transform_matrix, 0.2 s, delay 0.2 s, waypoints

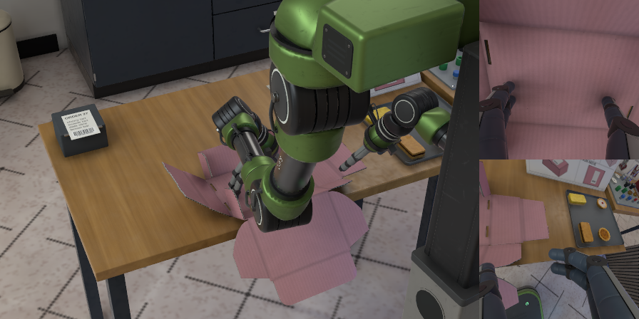R 415 -214 929, 51 -42 -75, -15 -90 40, 77, tips 0 -100 130, 12 -6 137, -12 -6 136. L 556 31 816, 1 0 -100, -6 -100 -1, 126, tips 0 75 145, 12 -74 147, -12 -74 146. Base. Camera -667 764 2009, 69 -38 -62, -49 -87 -1
right matrix: 0.844 -0.153 0.513 0.415 0.091 -0.904 -0.418 -0.214 0.528 0.400 -0.749 0.929; gripper: 0.077; thumb: 0.000 -0.100 0.130; index: 0.012 -0.006 0.137; middle: -0.012 -0.006 0.136
left matrix: 0.998 -0.060 0.008 0.556 -0.060 -0.998 0.005 0.031 0.008 -0.005 -1.000 0.816; gripper: 0.126; thumb: 0.000 0.075 0.145; index: 0.012 -0.074 0.147; middle: -0.012 -0.074 0.146
base: 0.000 0.000 0.000

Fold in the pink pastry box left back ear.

right matrix: 0.823 -0.155 0.547 0.387 0.108 -0.902 -0.419 -0.222 0.558 0.404 -0.725 0.865; thumb: 0.000 -0.101 0.129; index: 0.012 -0.006 0.136; middle: -0.012 -0.005 0.137
left matrix: 0.998 -0.061 0.009 0.554 -0.061 -0.998 0.001 0.031 0.009 -0.001 -1.000 0.803; gripper: 0.118; thumb: 0.000 0.068 0.147; index: 0.012 -0.065 0.150; middle: -0.012 -0.063 0.150
